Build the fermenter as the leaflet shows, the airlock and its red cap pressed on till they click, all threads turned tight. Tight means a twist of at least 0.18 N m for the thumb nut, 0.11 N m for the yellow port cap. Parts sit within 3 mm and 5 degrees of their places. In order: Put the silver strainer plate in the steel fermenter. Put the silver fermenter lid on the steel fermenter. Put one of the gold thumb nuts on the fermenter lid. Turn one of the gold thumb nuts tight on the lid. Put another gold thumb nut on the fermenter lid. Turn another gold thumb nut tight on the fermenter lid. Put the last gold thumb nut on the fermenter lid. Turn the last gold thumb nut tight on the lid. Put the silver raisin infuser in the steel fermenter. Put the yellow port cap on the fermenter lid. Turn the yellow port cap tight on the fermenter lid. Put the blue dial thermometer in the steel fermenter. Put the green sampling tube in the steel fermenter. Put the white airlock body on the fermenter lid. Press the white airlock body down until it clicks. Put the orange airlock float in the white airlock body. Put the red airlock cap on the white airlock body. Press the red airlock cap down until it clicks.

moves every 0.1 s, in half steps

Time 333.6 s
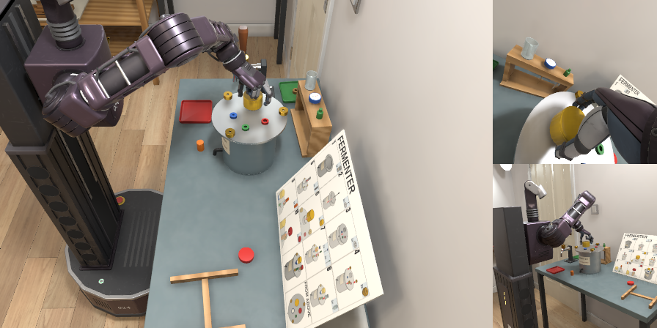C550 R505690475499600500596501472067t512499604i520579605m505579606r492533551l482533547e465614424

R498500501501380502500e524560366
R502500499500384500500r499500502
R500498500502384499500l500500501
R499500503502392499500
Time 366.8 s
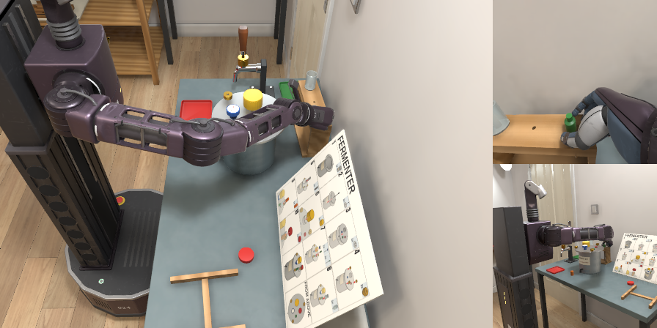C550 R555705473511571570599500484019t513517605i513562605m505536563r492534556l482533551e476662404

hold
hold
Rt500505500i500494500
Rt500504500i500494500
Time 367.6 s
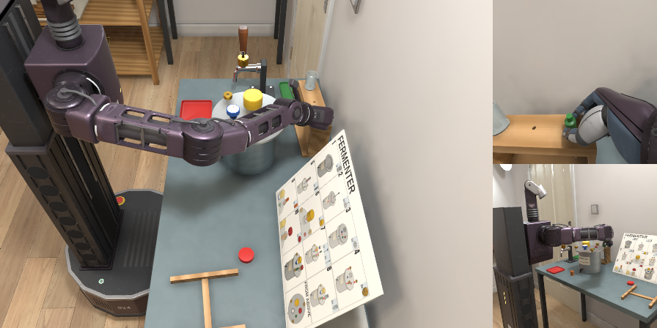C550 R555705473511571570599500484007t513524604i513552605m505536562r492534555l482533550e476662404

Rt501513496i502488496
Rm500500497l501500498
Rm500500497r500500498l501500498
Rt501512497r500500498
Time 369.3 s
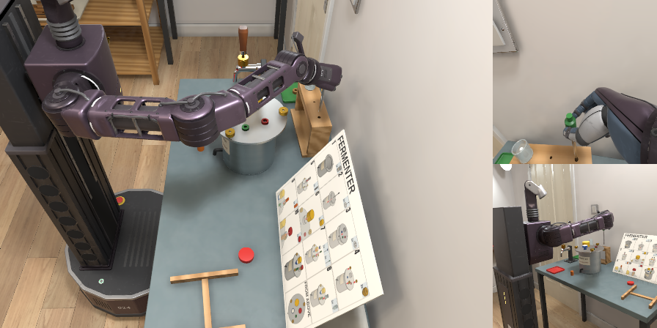C550 R553667472510571570599500486007t513525604i513552605m505538553r491535547l482535543e474643401

R421430470500492500500
R403456461500492500500e455466413
R393476459500492500500e449476409
R390486458501490502500e446488413
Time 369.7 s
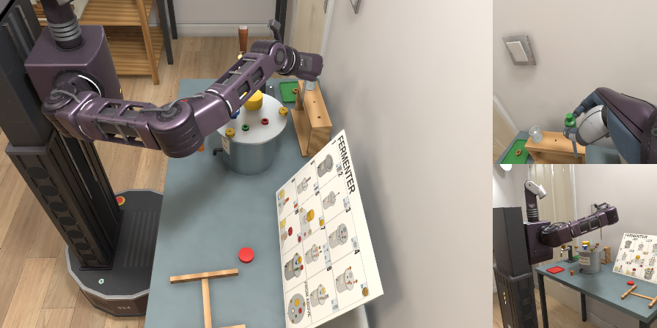C550 R539657466507571570600499490007t513525604i513552605m505538553r491535547l482535543e466636385

R389488459501490502500e441494415
R391488460501490502500
R397490461500492500500
R405494464500492500500
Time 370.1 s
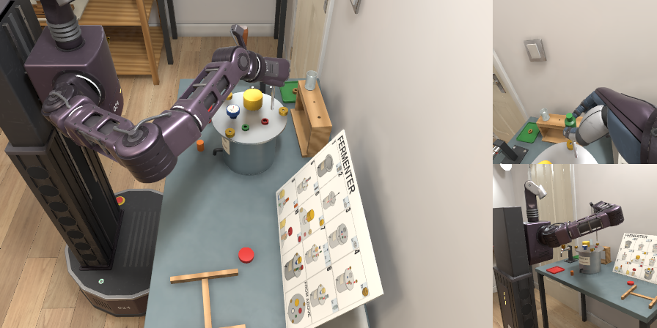C550 R515654456503570571600499496007t513525604i513552605m505538553r491535547l482535543e454636370

R416504470499492503500
R432516475499492503500
R452526483
R474530493500496500500
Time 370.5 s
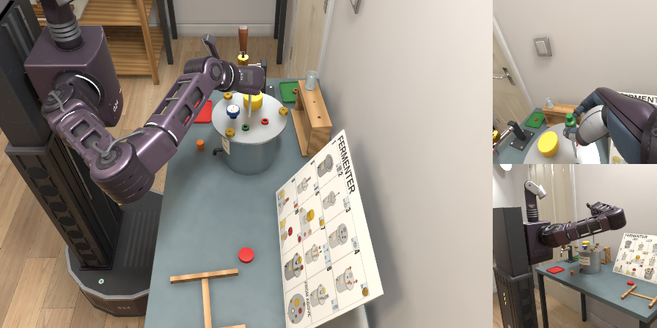C550 R502656451500571571600500501007t513525604i513552605m505538553r491535547l482535543e446638361

R488526499
hold
hold
R498500501
hold
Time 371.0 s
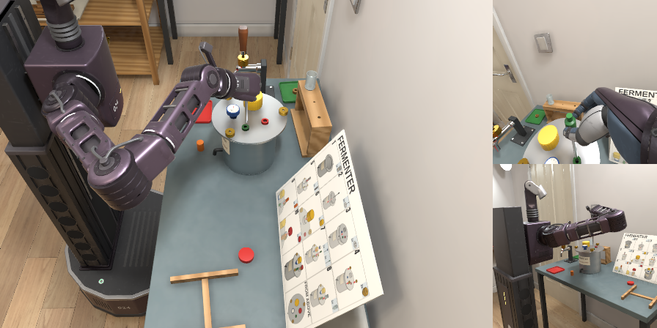C550 R500660450499571571600500502007t513525604i513552605m505538553r491535547l482535543e445640360

hold
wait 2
R497502504
R497506504
R497508504
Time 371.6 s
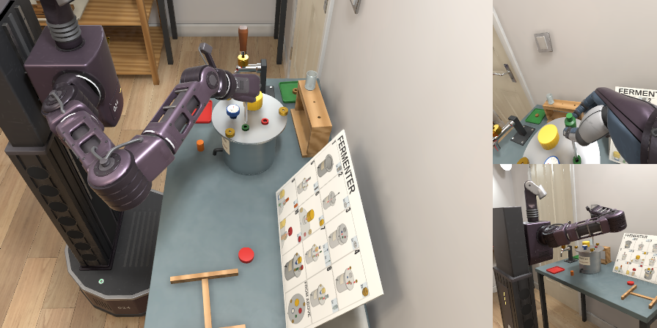C550 R500660450499571571600500502007t513525604i513552605m505538553r491535547l482535543e445641360

R498508501
R498510501
R498510501
R497510504499500503500
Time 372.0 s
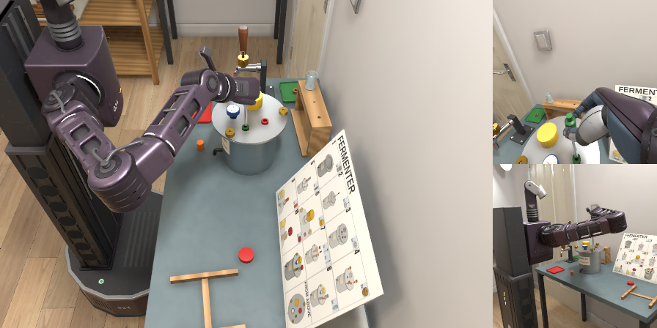C550 R500662450499571571600500502007t513525604i513552605m505538553r491535547l482535543e445642360

R499510503
R499510503
R499508503
R499508503
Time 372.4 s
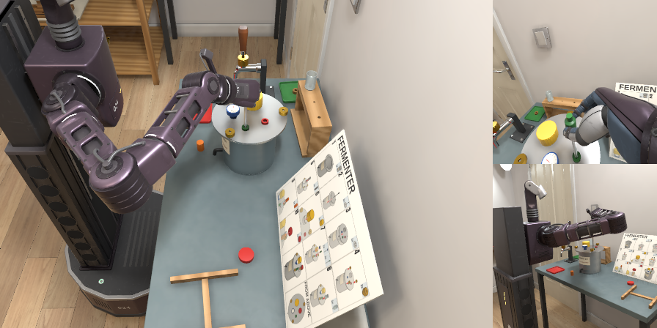C550 R500664450498571571600501502007t513525604i513552605m505538553r491535547l482535543e445642360

R499508503
R499508503
R498508501
R498508501
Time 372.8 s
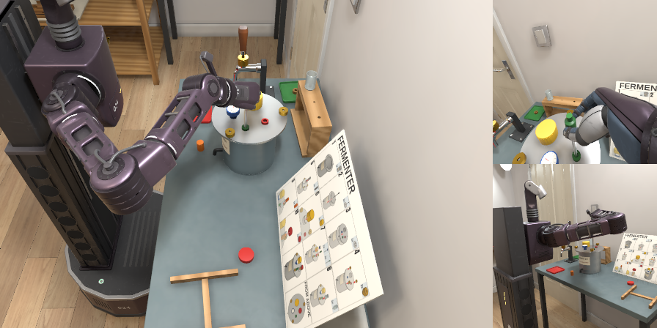C550 R500666450498571571600501502007t513525604i513552605m505538553r491535547l482535543e445643360

Re496496497
Rt502513496r500501499
hold
hold
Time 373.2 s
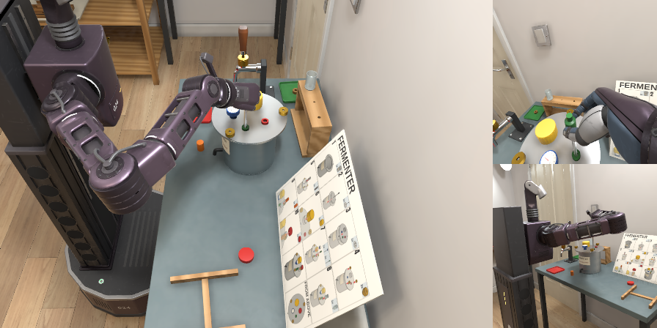C550 R500666450498571571600501501007t513525604i513552605m505538553r491536547l482535543e445642360

R499516503
R499534503
R497552504
R496556502
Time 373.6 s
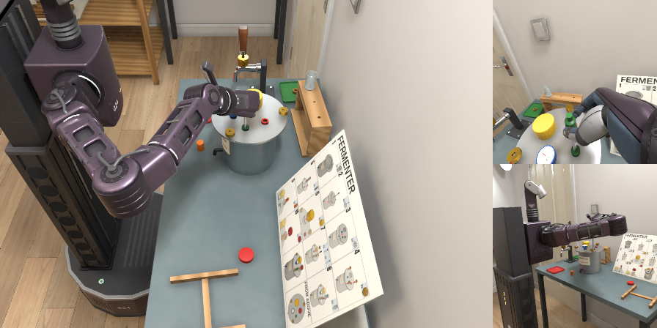C550 R500674450498571571600501502007t513525604i513552605m505538553r491536547l482535543e445645359

R498556501
R498552501
R499548503
R499544503
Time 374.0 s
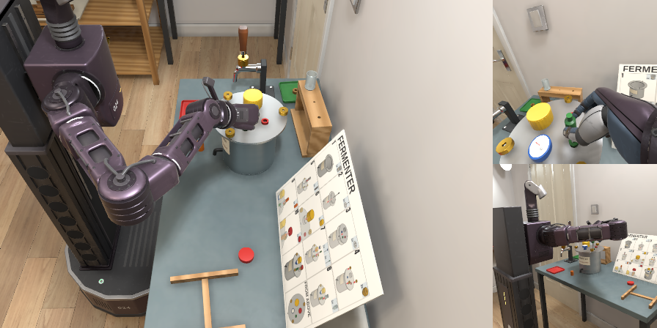C550 R500683450498571571600501502007t513526604i513552605m505538553r491536547l482535543e446651359

R499538503
R498532501499500498500
R498528501
R498524501
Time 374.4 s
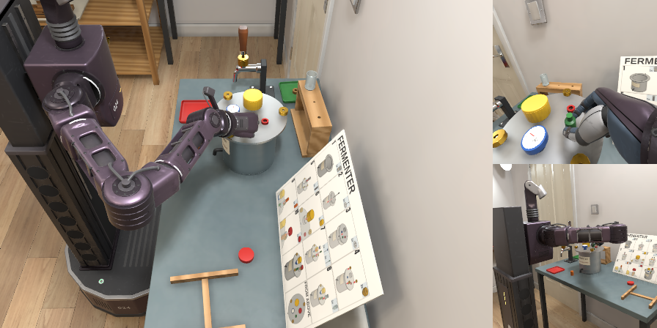C550 R500691450499571571600500502007t513526604i513552605m505538553r491536547l482535543e446655359

R499518503
R499512503e500500500
R499506503
R499502503
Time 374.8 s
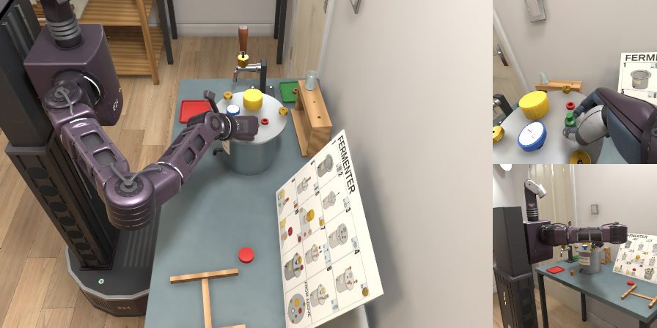C550 R500693450499571571600500502007t513526604i513552605m505538553r491536547l482535543e446656359

hold
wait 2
Rt501506498i501494498
Rt500499500i500499500
Rt500498500i500502500
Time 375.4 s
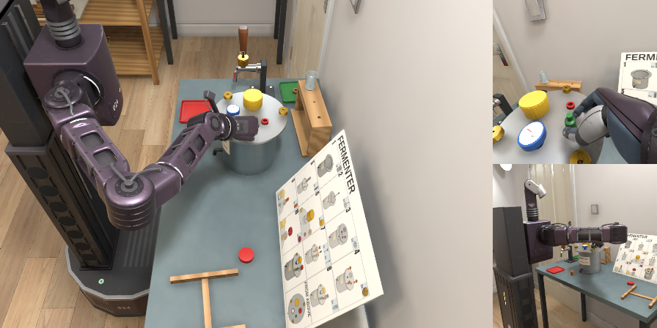C550 R500693450499571570600500502007t513525604i513552605m505538553r491536547l482535543e447656359

Rt500496500i500504500
Rt500492500i500510500m500500502r500500501l500500501
Rm500500503r500498505l500499504
Rt500496500i500506500m500500505r500499504l500499503
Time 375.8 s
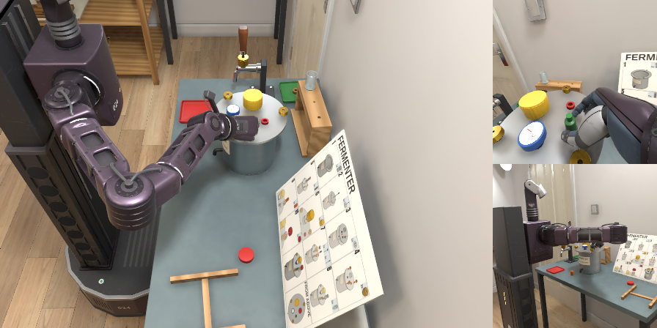C550 R500693450499571570600500502018t513518604i513560606m505538554r491535548l482535544e447656359

Ri500501500m500500505r500498504l501499505
Rm500500505r500500504
Rm500499504l501499503
R499492498m500499503r500501503l500499502
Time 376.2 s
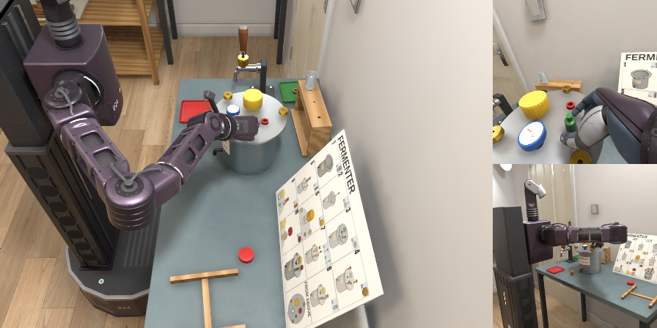C550 R500693450499571570600500502020t513517604i513562606m505537560r491534553l482533549e447656359

R499478494r500500502l500500501
R498466492m500500501l500500501
R497460490
R498462492
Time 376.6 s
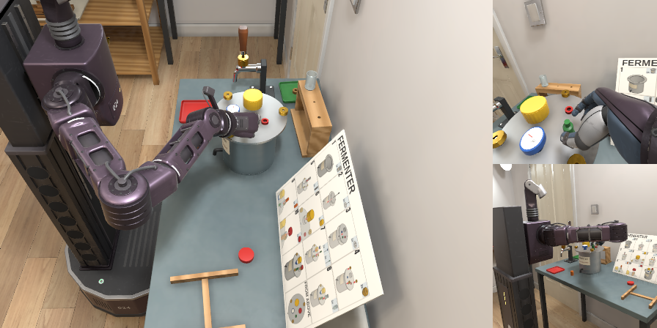C550 R500687448499571570600500501020t513517604i513562606m505536562r492534555l482533550e445653358

R498468492
R500478496
hold
hold
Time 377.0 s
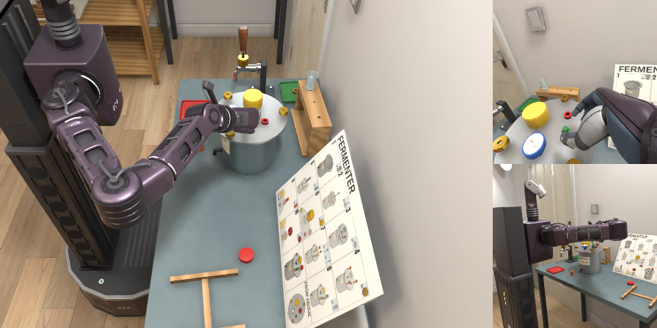C550 R500683447499571570600500502020t513517604i513562606m505537562r492534555l482533550e443651357

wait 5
R501500502
hold
hold
hold
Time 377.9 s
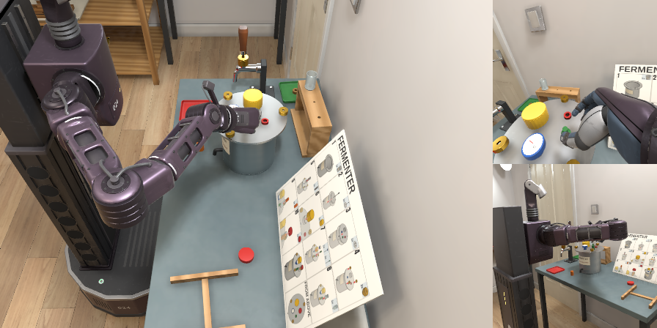C550 R500683447499571570600500502020t513517604i513562606m505537562r492534555l482533550e444651357

R505482511500504500500t500493500i500507500
R515468522500508500500
R534472546500514500500
R553490568500518500500e570488562
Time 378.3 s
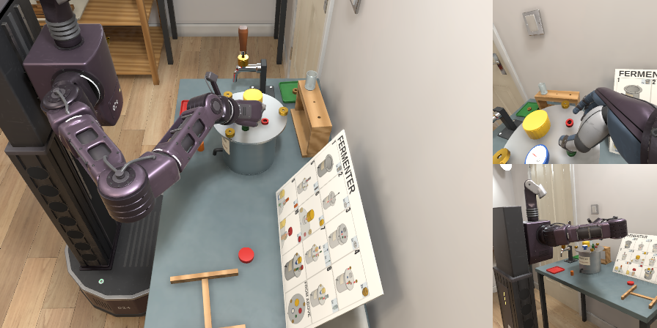C550 R503679451502571570600500497029t513511604i513568606m505537562r492534555l482533550e448649361

R568504585500520500500e584496581
R572506589500520500500e580496592
R574506593500522500500
R573506591499522498500
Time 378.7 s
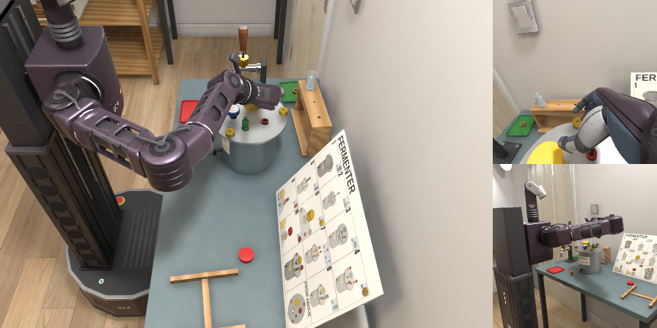C550 R516680465510571570599501485030t513510604i513569606m505537562r492534555l482533550e464648378

R574506593501524497500
R574508593501524497500
R574508593499522498500
R571506590499522498500
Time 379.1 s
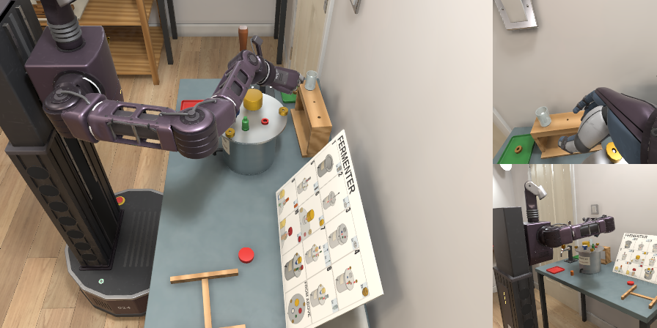C550 R533681485522571567595500469030t513510604i513569606m505537562r492534555l482533550e475650401

R565508584499520498500
R558514574502520499500
R548522561502516499500
R537528549501514497500
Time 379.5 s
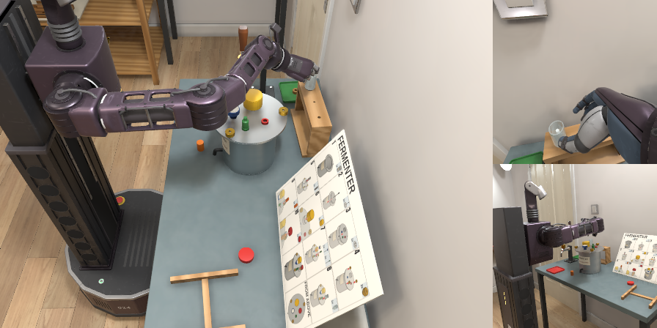C550 R545684500530571564590501457030t513510604i513569606m505537562r492534555l482533550e478652423

R523530533499510498500
R512530521499508498500
R504518509
hold
